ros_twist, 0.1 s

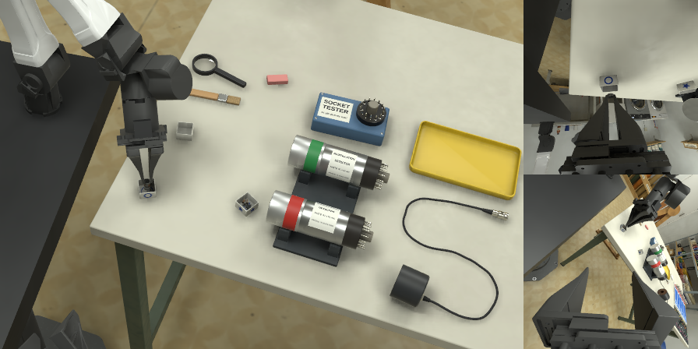R 253 -170 134, 9 84 -53, 71 32 63, 75. L 290 178 41, 24 -63 -74, 93 36 0, 10. Camera 551 -598 1175, -5 59 -81, 98 18 7

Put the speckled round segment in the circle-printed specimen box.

right_twist: {linear: {x: 0.000, y: 0.000, z: 0.000}, angular: {x: 0.00, y: 0.00, z: 0.00}}
right_gripper: {position: 0.075}
left_twist: {linear: {x: -0.003, y: -0.002, z: -0.024}, angular: {x: 0.00, y: 0.00, z: 0.00}}
left_gripper: {position: 0.007}
